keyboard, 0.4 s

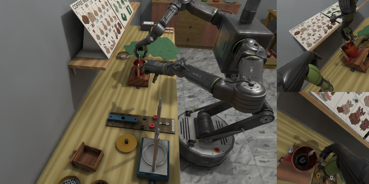R 16 587 1045, -2 100 0, -95 -1 33, 23, tips 15 28 124, 24 66 125, 7 66 126, -10 40 65, -22 39 60. L 48 542 765, -40 87 29, 70 49 -52, 65, tips 15 8 124, 15 -101 125, 6 -43 74, -10 -40 66, -21 -39 59. Base. Camera 760, 0 66 75, 100 0 0

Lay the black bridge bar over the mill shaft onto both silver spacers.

R> d37 r26 w22 q2 z13 thumb 0 -7 0 index 0 5 0 middle 0 6 0 ring 0 0 1
